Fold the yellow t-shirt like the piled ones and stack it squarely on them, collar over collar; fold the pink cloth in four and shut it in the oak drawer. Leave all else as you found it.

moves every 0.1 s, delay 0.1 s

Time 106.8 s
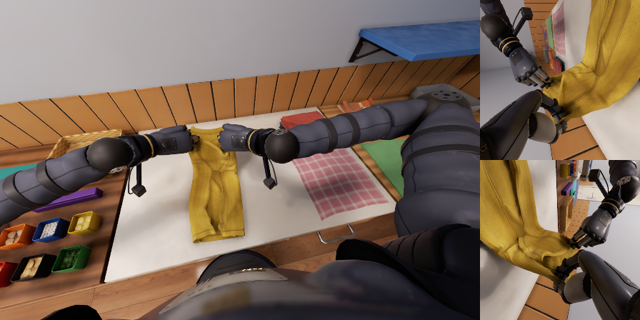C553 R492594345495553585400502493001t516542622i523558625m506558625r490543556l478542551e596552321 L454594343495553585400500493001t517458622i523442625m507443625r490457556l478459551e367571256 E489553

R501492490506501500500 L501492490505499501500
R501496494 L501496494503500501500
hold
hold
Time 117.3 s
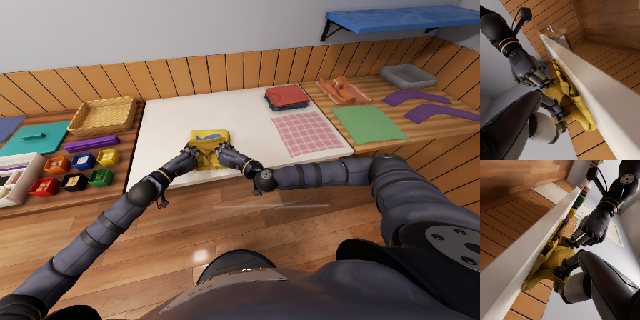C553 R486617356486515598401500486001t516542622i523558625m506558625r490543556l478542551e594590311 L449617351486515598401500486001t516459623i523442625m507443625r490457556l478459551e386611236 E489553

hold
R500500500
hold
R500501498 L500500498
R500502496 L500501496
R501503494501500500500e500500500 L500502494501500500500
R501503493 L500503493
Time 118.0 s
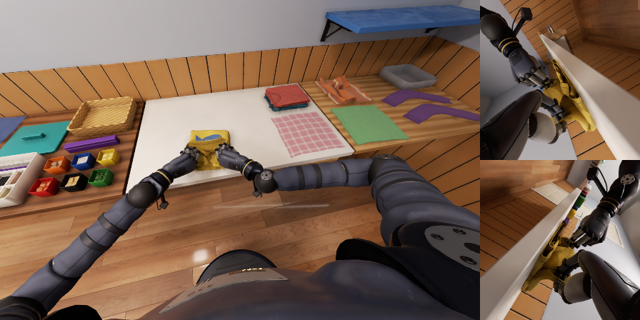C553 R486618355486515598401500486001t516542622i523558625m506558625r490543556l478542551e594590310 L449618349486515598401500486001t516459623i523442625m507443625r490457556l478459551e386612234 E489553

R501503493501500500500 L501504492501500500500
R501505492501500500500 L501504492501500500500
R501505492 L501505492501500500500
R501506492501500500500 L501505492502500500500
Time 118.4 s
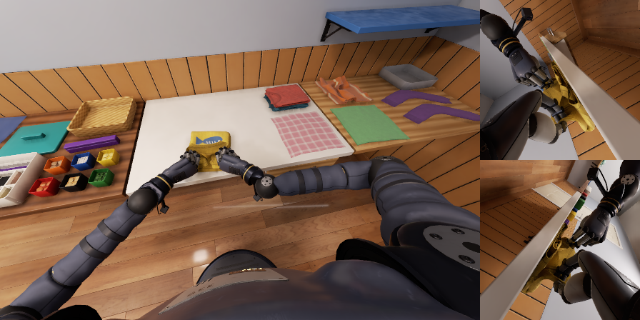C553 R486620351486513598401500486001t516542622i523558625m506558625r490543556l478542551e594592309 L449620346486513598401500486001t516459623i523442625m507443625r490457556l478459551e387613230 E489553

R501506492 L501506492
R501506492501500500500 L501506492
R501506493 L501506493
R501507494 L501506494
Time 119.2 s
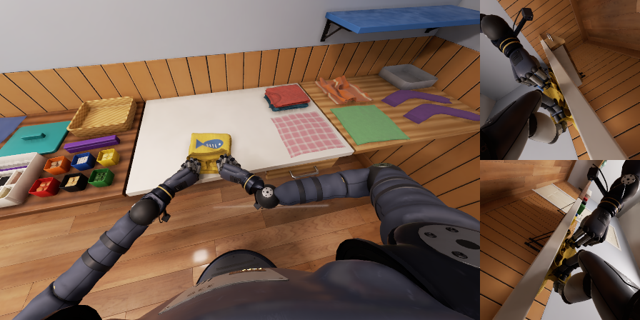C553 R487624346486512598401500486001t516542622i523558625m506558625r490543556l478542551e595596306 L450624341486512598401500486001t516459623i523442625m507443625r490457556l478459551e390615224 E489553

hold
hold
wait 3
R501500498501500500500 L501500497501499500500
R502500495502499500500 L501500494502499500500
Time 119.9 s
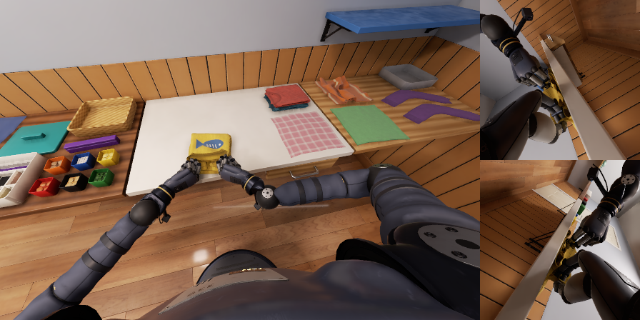C553 R487624346486511598401500486001t516542622i523558625m506558625r490543556l478542551e595596306 L450624341486511598401500486001t516459623i523442625m507443625r490457556l478459551e391616223 E489553

R502500493503498500500 L502500491503498501500
R502500493504498501500 L502499491504498501500
R502500492505498501500 L503500490505498501500
R503500492505498501500 L503500490505498501500
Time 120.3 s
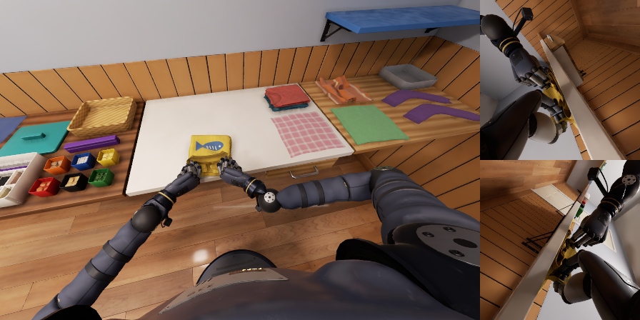C553 R488624343483506598401500483001t516542622i523558625m506558625r490543556l478542551e596597304 L451624337483506598401500483001t516459623i523442625m507443625r490457556l478459551e395619217 E489553

R503500492506498501500 L503501489506497501500
R503500492506498501500 L502500489506497501500
R502500493506498501500 L503500490506498501500
R502500494506498501500 L503500491506498502500
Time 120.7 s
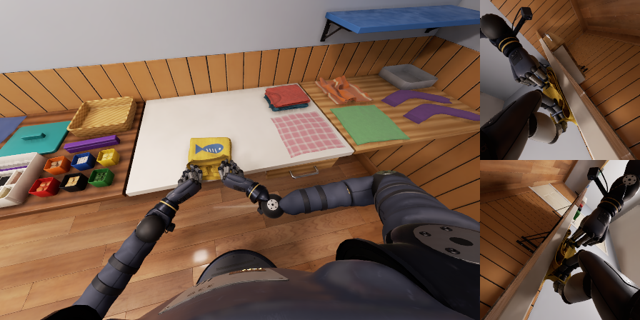C553 R489624340480497598402500480001t516542622i523558625m506558625r490543556l478542551e598598302 L452623333480497598402500480001t516459623i523442625m507443625r490457556l478459551e403622209 E489553

R502501494506498501500 L502501491506497502500
R502500494506498501500 L502500491506498501500
R501499495506498502500 L502500492506498501500
R501500495506498501500 L501500493505498501500
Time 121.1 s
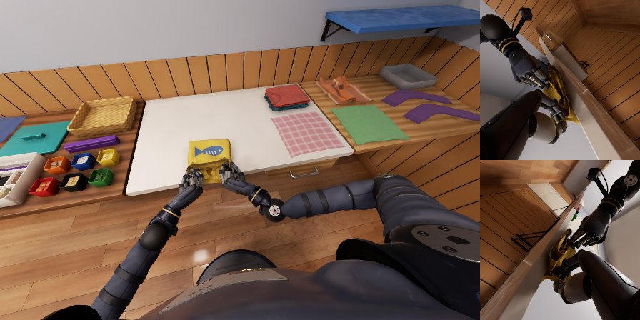C553 R489623338477488597403500477001t516542622i523558625m506558625r490543556l478542551e599599300 L453623329477488597403500477001t516459623i523443625m507443625r490457556l478459551e411624203 E489553

R501501496505498501500 L501500494505498501500
R501500497504499501500e500499501 L501500495505498501500
R501500497504499501500 L501501496504499501500
R500500498503499501500 L501500497503499501500
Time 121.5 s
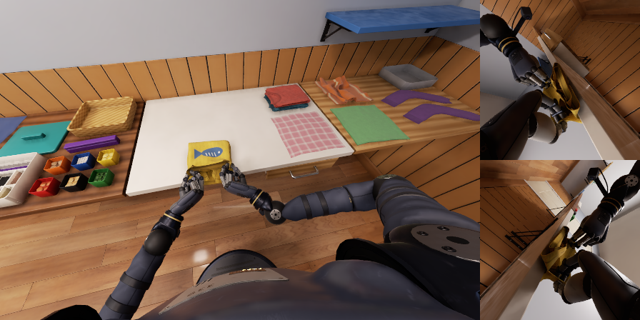C553 R489623336475481595403500475001t516542622i523558625m506558625r490543556l478542551e599599300 L453623326475481595403500474001t516459623i523443625m507443625r490457556l478459551e416624199 E489553

hold
R500500500501500500500
hold
hold
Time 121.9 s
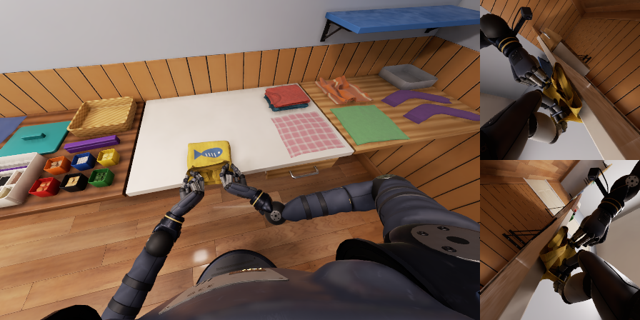C553 R489623336475479595403501475001t516542622i523559625m506558625r490543556l478542551e599599300 L453623326474480594404500474001t516459623i523443625m507443625r490457556l478459551e417625199 E489553

hold
Ri498490496
Rt501506498i499494498m500496498r500499502l500498502 Lt500492497i499505498m499505497r500501502l500500501
Rt500495501i500500499m500502500r500499504l501497504 Lt499504501i500498500m499498500r500501504l501501504
R500499499t499489502i500504500m500505500r500498508l501498507 L500501499t499509502i500496501m499495501r500503509l500502505
Rt499486502i500508500m500508500 L500501499500501500500t499514502i500492501m500491501
R501500499t500490502i500506501m500505501r500499505l500500504 L501500498t499509501i500495500m500495500
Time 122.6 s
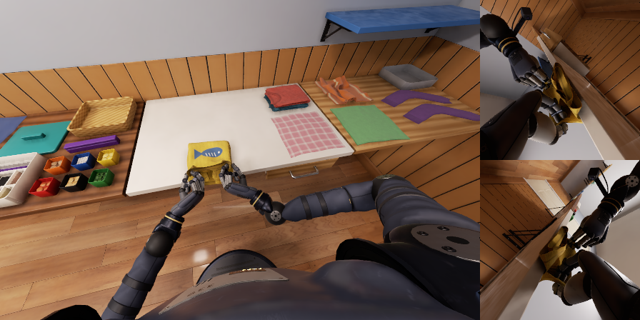C553 R489623335475479595403500475014t515533624i523562625m506563625r490541563l479539557e599599300 L453623326475480595403500474014t515467624i523438626m506438626r490460564l478460556e417625199 E489553

R501500499t500493501i500505501m500505501 Lt500507500i500494500m500494500r500500502l501500502
R501500497499499500500t500496500i500503500 L501500498t500502500i500498500m500498500
R501500495498499500500m500503500r500500501l500500501 L501500495499500500500t500503500i500497500m500496500r500500501
R502500493497500500500i500502500 L501500492497500499500t500503500i500497500m500497500l500500502
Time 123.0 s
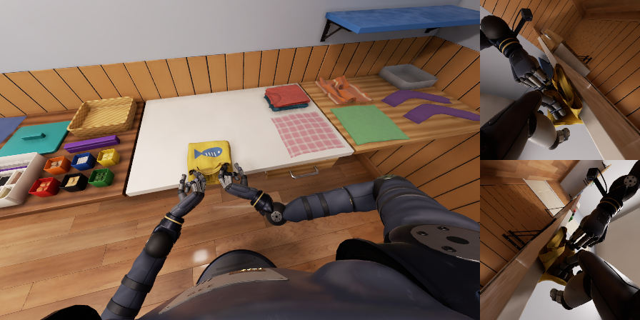C553 R490623334474481595404500474026t515526625i523567625m506568626r490540566l479539559e599599299 L454623325475480595403500475025t515473625i523433626m506433625r490460566l479461558e417624197 E489553

R503500490497500499500t500499500i500502500m500502500 L501500490497500499500
R504499488497500499500t500498500i500503500m500502500 L501500488497500499500t500503500i500498500m500498500
R504499487497500499500 L502499486497500499500
R504500486496500499500t500497500i500502500m500502500 L502499486496500499500t500502500i500498500m500498500
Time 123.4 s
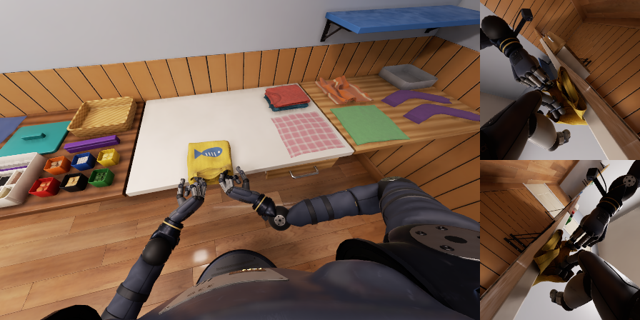C553 R491623330474485595403500474031t515524624i523570625m506570626r490540566l478539560e601599297 L454623320475485596403500475031t515476625i523430625m506430625r490460566l479461559e416622193 E489553

R505499486494500499500 L501499486494500499500
R506498487492500498500t500498500i500502500m500502500 L500499485492500498500t500502500i500498500m500498500
R506498488491500498500 L500498485491500498500
R507498488491500498500t500498500i500502500m500502500e507493499 L499498486491500498500t500502500i500498500m500498500
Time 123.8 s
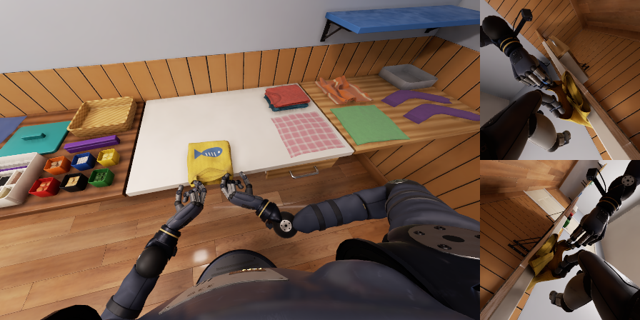C553 R494623324474497596403500474035t515522624i523572625m506572626r490540566l478539560e605597295 L455623314475496597403500475035t515478624i523428626m506428625r490460566l479461559e413618188 E489553

R507498488491500498500 L498498486491500498500
R507497489492500497500t500498500i500502500m500502500 L497498486491500497500t500502500i500498500m500498500
R507498489492500498500 L498497487492500498500
R507498490493500498500 L499497488493499498500
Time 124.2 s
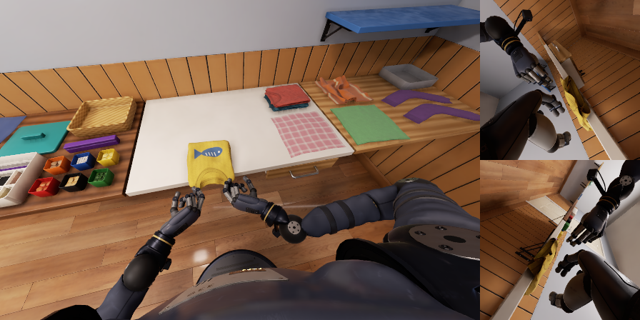C553 R497622319474510596403500474039t514520624i523574625m506574626r490540566l478539560e608594294 L454623308475510596403500475039t515480624i524426626m506426625r490460566l479461559e408613184 E489553

R506498492494500498500 L499498489494499498500
R505498493495500499500 L498498491495500499500
R503499496
L499500499
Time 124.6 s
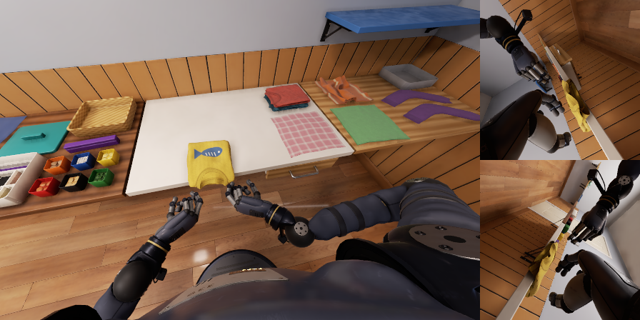C553 R499622316474517595403500474039t514520624i523575625m506574626r490540566l478539560e611592293 L453622304475517595403500475040t515480624i524426626m506426625r490460566l479461559e406610182 E489553

hold
hold
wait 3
R501500500498500502500t501498500i500501500m500501500 L500501500500500497500t500501500i500499500m500499500
R501501500496499505500t501490500i500509500m500509500 L500501500501499494500t500510500i500491500m500491500
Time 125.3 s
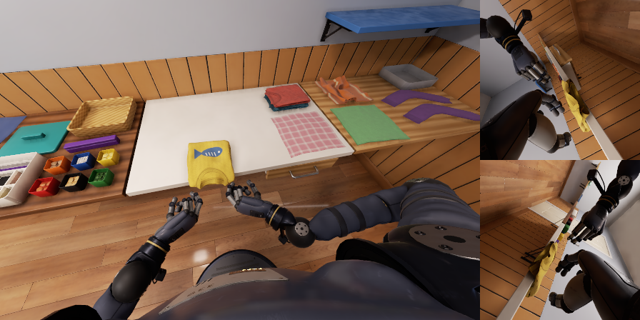C553 R499622316474517595403499474039t514520624i523575625m506574626r490540566l478539560e611592293 L453622304475517595403500475040t515480624i524426626m506426625r490460566l479461559e406610181 E489553

R501502500496499507500t500483500i500517500m500517500 L500502500502499492500t500517500i500483500m500483500
R502502500496499508500t500485500 L500502499502499491500
R502502500495499508500i500508500 L500502500502499490500
R501502500494499509500 L500503500502499490500
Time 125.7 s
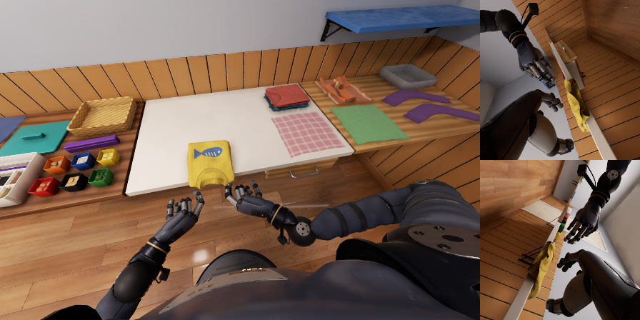C553 R500623316471520593405488473071t515504625i523591625m506590626r490540566l478539560e613591291 L453623304476518595404513473071t514496625i524410626m506410626r490460566l479461559e409610179 E489553

R501502500494499510500 L500503500502499489500
R501503500494499510500 L500503500502499488500
R501503500494498511500 L501503500502498487500
R502503501493498512500 L501503500503498487500
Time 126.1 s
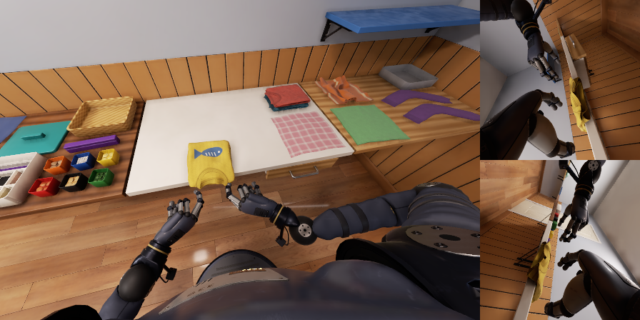C553 R500624316466524591408471473074t515502624i524591626m506591626r490540566l478539560e614591289 L453624304477519596409530473074t514497624i524409626m506409625r490460566l479461559e413611178 E489553

R502503501493498512500e501498500 L501503500503498486500
R501503500493499512500 L501503501503499486500
R501502500492499513500 L501503501503499485500
R501503500492498514500 L501503501503498485500e507504502
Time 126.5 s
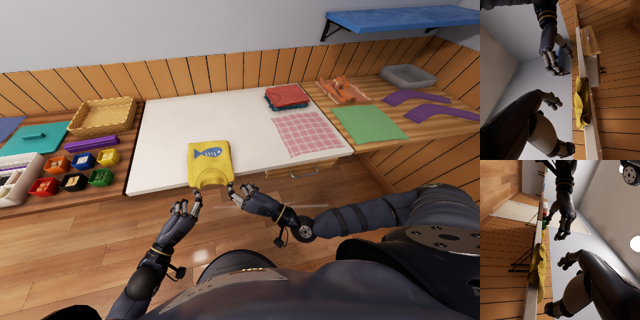C553 R500626316459527587415453475074t515502624i524591626m506591626r490540566l478539560e614591289 L454626304479519596417549472074t515497624i524409626m506409625r490460566l479461559e417612178 E489553

R501504500492498514500 L501503500503498485500
R501504500492498514500 L501503501503498484500
R501503501491498514500 L501504501503498483500
R502503501491498514500 L501503501503498483500
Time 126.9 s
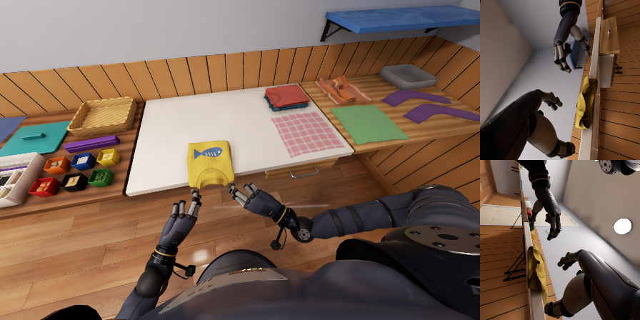C553 R500627316451528582428434480074t515502624i524591626m506591626r490540566l478539560e613592289 L454627304481519596432568473074t515497624i524409626m506409625r490460566l479461559e421615179 E489553

R501503501491498515500 L502503501503498484500
R501504500491498515500 L502503501503498484500
R501504500491499515500 L502503501503498483500
R501503501491499515500 L502503501503498483500
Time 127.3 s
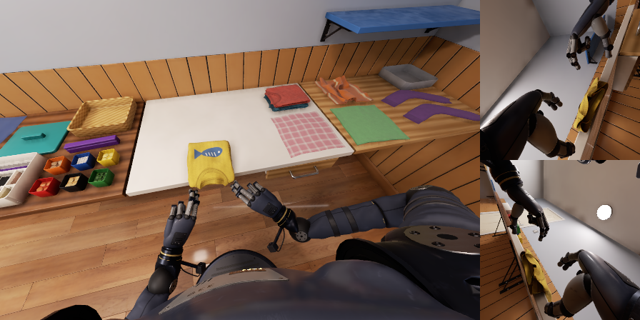C553 R501629316442527577445417488074t515502624i524591626m506591626r490540566l478539560e611595289 L455629305483519597452584475074t515497624i524409626m506409625r490460566l479461559e426617180 E489553

R501503501491498515500 L502503501503498483500
R501504501491498515500 L502503501503498483500
R501504500492498515500e490509503 L502503502504498483500
R501503500492499515500e490509503 L502503502504498483500
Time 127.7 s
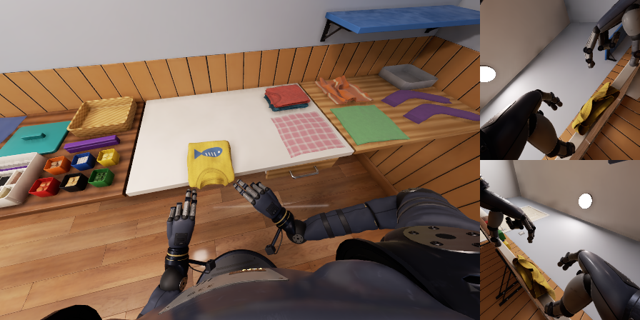C553 R501630316434524572465406499074t515502624i524591626m506591626r490540566l478539560e608599290 L456630305485519597476595478074t515497624i524409626m506409625r490460566l479461559e431620182 E489553

R500503501491499514500 L502503502503498483500
R500504501491498513500 L502503502502499484500
R499503503494499510500 L502502504502499489500
R496502506 L502502507501499495500e500506509
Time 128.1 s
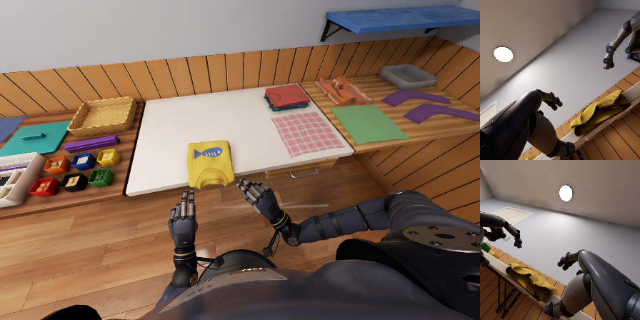C553 R501631316428518567485402510074t515502624i524591626m506591626r490540566l478539560e604603290 L457631306488517598499598482074t515497624i524409626m506409625r490460566l479461559e436622185 E489553

R492502511499500501500 L501502512e493507513
R489502515 L500502515e495508515
R487502517 L499502518500500500500
R487502517 L500502519
